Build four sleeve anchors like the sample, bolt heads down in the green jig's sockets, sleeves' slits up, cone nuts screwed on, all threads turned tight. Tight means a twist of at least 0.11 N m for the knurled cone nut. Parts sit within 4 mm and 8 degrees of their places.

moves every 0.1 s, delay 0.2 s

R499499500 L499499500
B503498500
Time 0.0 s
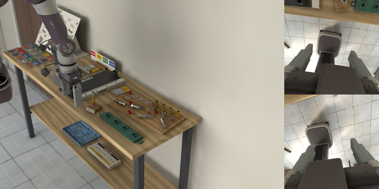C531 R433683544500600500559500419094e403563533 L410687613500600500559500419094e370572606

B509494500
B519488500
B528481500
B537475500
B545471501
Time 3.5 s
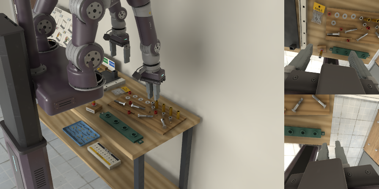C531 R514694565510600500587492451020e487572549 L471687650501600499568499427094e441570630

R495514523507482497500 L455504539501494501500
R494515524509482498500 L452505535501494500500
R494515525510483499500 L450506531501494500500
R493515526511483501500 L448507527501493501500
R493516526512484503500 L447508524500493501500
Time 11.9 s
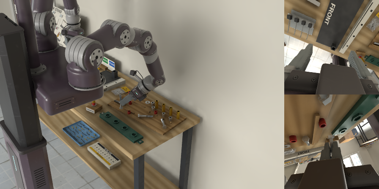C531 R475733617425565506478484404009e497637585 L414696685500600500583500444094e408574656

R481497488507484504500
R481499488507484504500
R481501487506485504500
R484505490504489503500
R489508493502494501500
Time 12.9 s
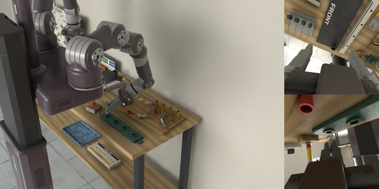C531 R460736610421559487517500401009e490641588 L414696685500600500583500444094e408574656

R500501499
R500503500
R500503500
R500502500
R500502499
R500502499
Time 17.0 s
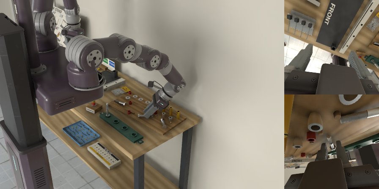C531 R506744607436577500501500400025e506653573 L414696685500600500583500444094e408574656

hold
R499499499500500500475
hold
hold
hold
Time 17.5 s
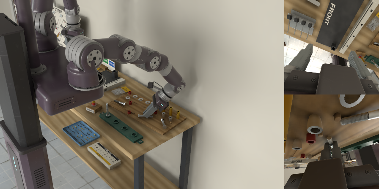C531 R506745607436577499501500400008e506653574 L414696685500600500583500444094e408574656

R500493499
R500483499
R500476499498503500500
R500476498494507500500
R500481498491510500500
R500487499491511500500
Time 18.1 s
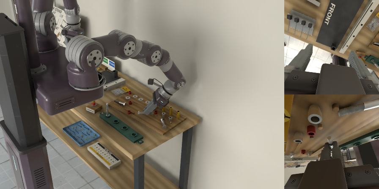C531 R506738608436577500498498400008e508642575 L414696685500600500583500444094e408574656

R499492499486517500500
R499496499477528500500
R499498499470536500500
R500499499467540499500
R500499498466540499500
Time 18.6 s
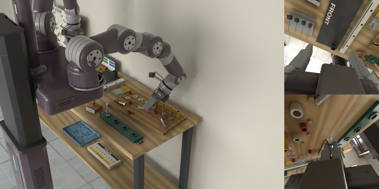C531 R506733608436577500464469412008e509638576 L414696685500600500583500444094e408574656

R500499498466540499500
R500499499467540499500
R500499499467540498500
R499500499467540498500
R499499499466541499500
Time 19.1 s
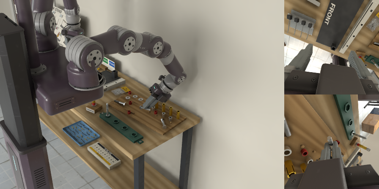C531 R506733607436577499424436487008e509638576 L414696685500600500583500444094e408574656

R496499498472533499500
R488498495483519500500
R481498492489510501500
R479497491488508502500
R478497491486510503500
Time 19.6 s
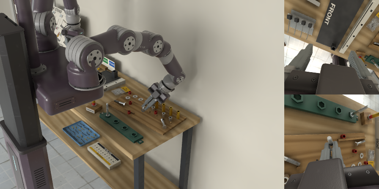C531 R502733607435576499436447555008e508635577 L414696685500600500583500444094e408574656

R478497492485511503500
R479497492485511503500
R479497491484512503500
R478496491484512503500
R478496492485511503500
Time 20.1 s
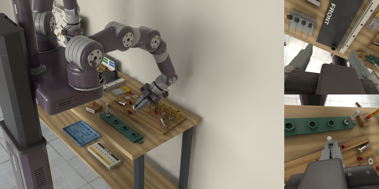C531 R491732603431572492451461578008e505633580 L414696685500600500583500444094e408574656

R478497492485511503500
R478498492484512503500
R478498492484512502500
R478499491485511502500
R480503492488509502500
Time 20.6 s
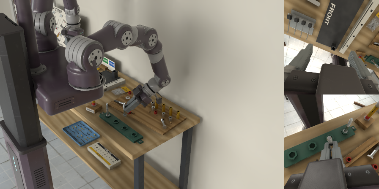C531 R480731599425565488471485595008e502633582 L414696685500600500583500444094e408574656

R484508494492506502500
R490509496
R496504498499501500500
R499501498
hold
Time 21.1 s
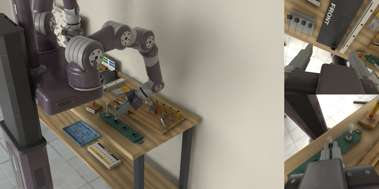C531 R471734597422561486483500599008e500636583 L414696685500600500583500444094e408574656

hold
hold
R500501499
R500503499500499500500
R500503499
R500502499
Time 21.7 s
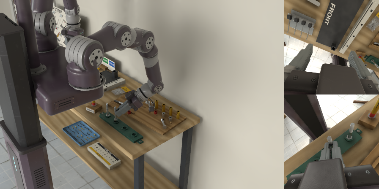C531 R472735597422561486482500598008e500637583 L414696685500600500583500444094e408574656

R499502499
R500502499
R500502499
R500503499
R500503499
